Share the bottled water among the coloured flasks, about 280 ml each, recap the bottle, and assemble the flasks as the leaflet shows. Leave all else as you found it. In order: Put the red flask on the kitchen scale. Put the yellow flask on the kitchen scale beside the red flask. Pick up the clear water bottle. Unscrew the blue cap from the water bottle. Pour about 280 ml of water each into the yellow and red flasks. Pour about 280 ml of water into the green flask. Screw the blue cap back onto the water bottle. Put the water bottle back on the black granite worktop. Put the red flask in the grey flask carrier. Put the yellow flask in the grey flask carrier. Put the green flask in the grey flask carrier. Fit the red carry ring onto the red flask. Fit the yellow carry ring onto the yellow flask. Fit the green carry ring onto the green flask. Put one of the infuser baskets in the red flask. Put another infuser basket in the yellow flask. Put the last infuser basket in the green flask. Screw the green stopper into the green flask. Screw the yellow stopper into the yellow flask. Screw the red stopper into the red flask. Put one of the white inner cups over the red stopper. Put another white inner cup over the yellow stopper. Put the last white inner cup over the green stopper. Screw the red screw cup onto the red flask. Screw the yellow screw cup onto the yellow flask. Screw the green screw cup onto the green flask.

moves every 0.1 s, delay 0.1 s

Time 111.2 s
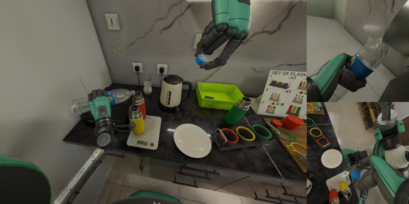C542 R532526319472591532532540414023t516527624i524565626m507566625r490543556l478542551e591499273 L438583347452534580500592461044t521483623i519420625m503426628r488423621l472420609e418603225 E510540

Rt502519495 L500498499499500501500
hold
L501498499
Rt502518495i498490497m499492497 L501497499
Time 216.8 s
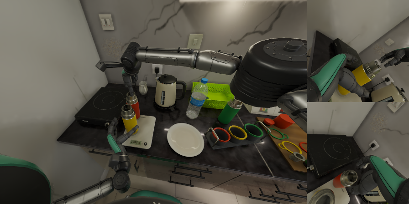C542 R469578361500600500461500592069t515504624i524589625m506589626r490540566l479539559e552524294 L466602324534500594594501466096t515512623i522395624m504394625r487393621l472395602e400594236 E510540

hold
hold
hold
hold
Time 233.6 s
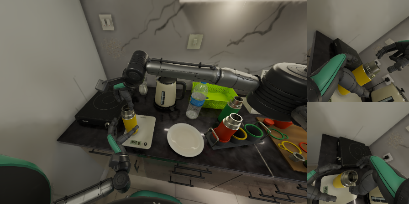C542 R469579335500600501429500570069t515505624i524589625m506589625r490540566l478539560e568534294 L466603324534500594594501466096t515512623i522395624m504394625r487393621l472395602e400594236 E510540

hold
hold
hold
hold
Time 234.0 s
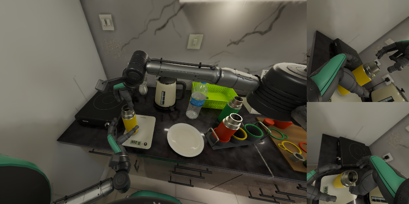C542 R469579335500600501429500570069t515505624i524589625m506589625r490540566l478539560e568534294 L466603324534500594594501466096t515512623i522395624m504394625r487393621l472395602e400594236 E510540

hold
hold
hold
hold
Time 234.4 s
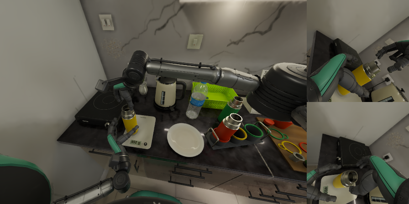C542 R469579335500600501429500570069t515505624i524589625m506589625r490540566l478539560e568534294 L466603324534500594594501466096t515512623i522395624m504394625r487393621l472395602e400594236 E510540

hold
hold
hold
hold
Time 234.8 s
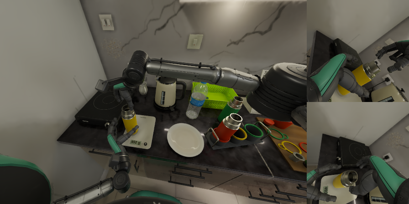C542 R469579335500600501429500570069t515505624i524589625m506589625r490540566l478539560e568534294 L466603324534500594594501466096t515512623i522395624m504394625r487393621l472395602e400594236 E510540

hold
hold
hold
hold
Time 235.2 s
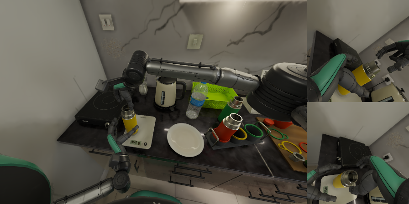C542 R469579335500600501429500570069t515505624i524589625m506589625r490540566l478539560e568534294 L466603324534500594594501466096t515512623i522395624m504394625r487393621l472395602e400594236 E510540

hold
hold
hold
hold
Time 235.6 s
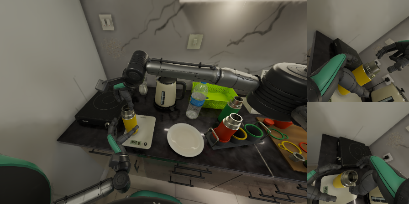C542 R469579335500600501429500570069t515505624i524589625m506589625r490540566l478539560e568534294 L466603324534500594594501466096t515512623i522395624m504394625r487393621l472395602e400594236 E510540

hold
hold
hold
hold
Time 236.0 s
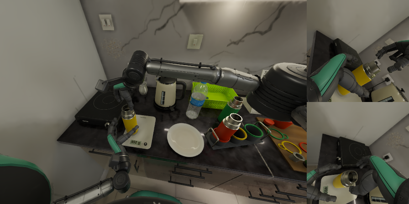C542 R469579335500600501429500570069t515505624i524589625m506589625r490540566l478539560e568534294 L466603324534500594594501466096t515512623i522395624m504394625r487393621l472395602e400594236 E510540

hold
hold
hold
hold
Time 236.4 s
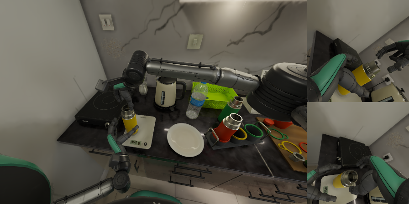C542 R469579335500600501429500570069t515505624i524589625m506589625r490540566l478539560e568534294 L466603324534500594594501466096t515512623i522395624m504394625r487393621l472395602e400594236 E510540

hold
hold
hold
hold
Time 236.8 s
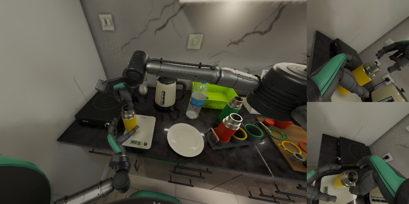C542 R469579335500600501429500570069t515505624i524589625m506589625r490540566l478539560e568534294 L466603324534500594594501466096t515512623i522395624m504394625r487393621l472395602e400594236 E510540

R500505500t500502500i500499500m500499500
R500511501t500506500i500495500m500495500
R500516501
R500517501t500505500i500495500m500495500
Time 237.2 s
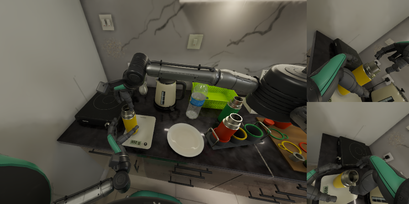C542 R468582335500600501429500570063t515508624i524586625m506586625r490540566l478539560e568536294 L466603324534500594594501466096t515512623i522395624m504394625r487393621l472395602e400594236 E510540

R500516500t500510500i499495500m500495500r500500499l501500499
R500513500t500501500i500498500m500498500r500500501l501500500
R500508500r500500501
Ri500501500m500501500r500500501
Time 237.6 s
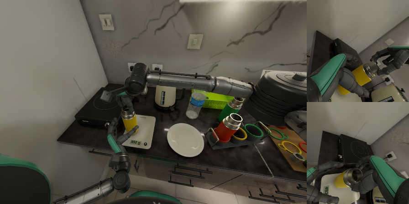C542 R468588335500600501429500570052t515514624i524581625m506581625r490540566l479539559e568539294 L466603324534500594594501466096t515512623i522395624m504394625r487393621l472395602e400594236 E510540

hold
hold
hold
hold
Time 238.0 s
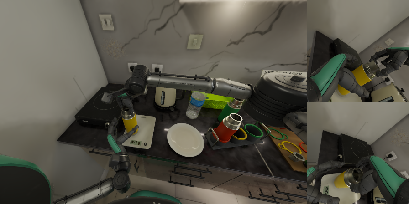C542 R468589335500600501429500570056t515511624i524582625m506582625r490540566l479539560e568539294 L466603324534500594594501466096t515512623i522395624m504394625r487393621l472395602e400594236 E510540

R500500500t500505500i500496500m500495500
R500501500t500511500i500490500m500490500
Rt500506500i500498500m500498500r500500499
Rt501519497i499491499m500492498r500500497l500501498
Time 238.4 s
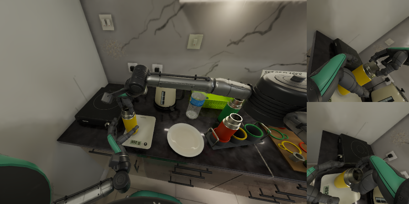C542 R468589335500600501429500570044t515517624i524576626m506576625r490540566l479539560e568539294 L466603324534500594594501466096t515512623i522395624m504394625r487393621l472395602e400594236 E510540

Rt500505499i500496499m500496499r500500499l500501500
Rt502521496i499487498m500487497r500501498l500501498
Rt503535488i498480495m500481494r500500497l500500498
Rt504542485i498479495m499480493
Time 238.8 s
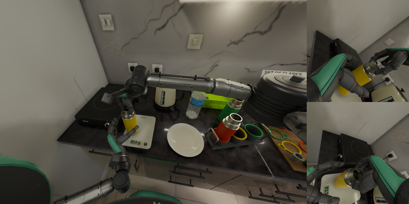C542 R468589335500600501429500570040t515519624i524574625m506574625r490540564l479540558e568539294 L466603324534500594594501466096t515512623i522395624m504394625r487393621l472395602e400594236 E510540

Rt505543483i498478494m499479492r500500497l501501498
Rt505542484m499479493r500500497l501501498
Rt504538486i498480495m500481494l501501498
Rt503533489i498483496m501483495r500501497l500500498
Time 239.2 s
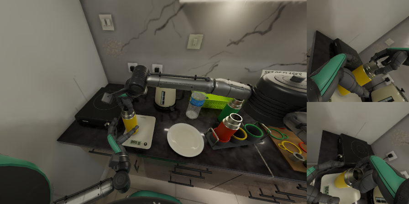C542 R468589335500600501429500570038t515520624i524573625m505574625r490540561l479541555e568539294 L466603324534500594594501466096t515512623i522395624m504394625r487393621l472395602e400594236 E510540

R500499500t503528492i498486497m501486496l500500498
R500498500t502522495i498489498m500488497r500501497l500500498
R500495500t502518496i498491498m500490497l500501498
R501489500t501515497i498492499m500491498r500501498l500501498
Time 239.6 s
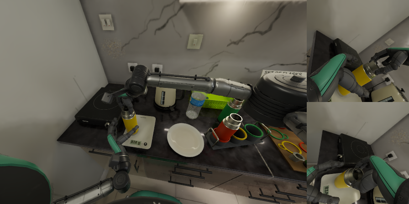C542 R469589335500600501429500570039t515520624i524574625m506574625r490541558l479541553e568539294 L466603324534500594594501466096t515512623i522395624m504394625r487393621l472395602e400594236 E510540

R504483500500500500500t501514497i499493499m500493498
R509476501t501517497i499492499m500492498r499501499e506487499
R515470502t502522495i499489498m500489497r499501499e512483497
R524467504t502526493i498487497m500487496
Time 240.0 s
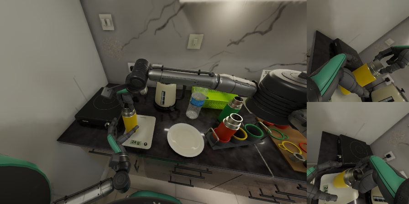C542 R471581335500600500429500570040t515519624i524574626m506574626r490542556l478542551e571534293 L466602324534500594594501466096t515512623i522395624m504394625r487393621l472395602e400594236 E510540

R532467506t502526493i498486497r500501500
R540469507t502527493i498485497m500486496
R545471507
R549474508t502526493i499486497
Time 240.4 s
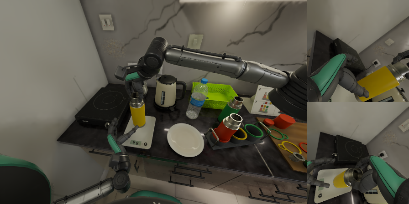C542 R486569338500600501429499570039t515519624i524573626m506574626r490543556l478542551e584531289 L466603324534500594594501466096t515512623i522395624m504394625r487393621l472395602e400594236 E510540

R551477509t502524494i499487497m500487496e533496483
R553479509t501522495i499488498m500488497e532495481
R553480508t501521496i498489498m500489497e530497480
R553479507t501519496i498490498m499490497e527498480
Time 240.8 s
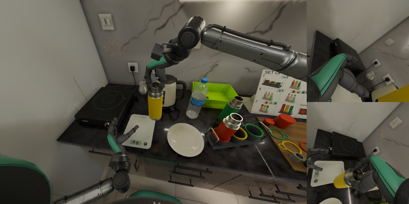C542 R508559342500600501429499571039t515519624i525573626m507574626r490543556l478542551e598529281 L466602324534500594594501466096t515512623i522395624m504394625r487393621l472395602e400594236 E510540

R553481506t501518496i498491498e525500480
R553481504t501516496i499492498m500491497e523499479 Le500500501
R553480502t501516497m500492497e522499478
R553478500e519496479
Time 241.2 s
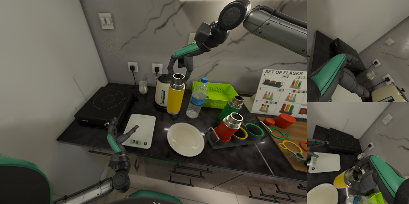C542 R531552344500600501429500571040t515518624i524573626m506573626r490543556l478542551e608529271 L466602324534500594594501466096t515512623i522395624m504394625r487393621l472395602e399593236 E510540

R553482497t502523495i498489498m500489497e518499479
R553480494t502527493i498488497m500488496e517499478
R553479492t503529492i498487497m500487496e515499478
R552480489t502528493e514496477
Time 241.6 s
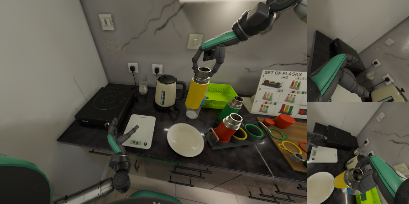C542 R554544343500600501429499571039t515519624i524573626m506573626r490543556l478542551e616529262 L466603324534500594594501466096t515512623i522395624m504394625r487393621l472395602e399594237 E510540

R552481487t502526493
R552480486
R551481485t502524494i498488497m500488496
R551484484t502522495i499489498m500489497
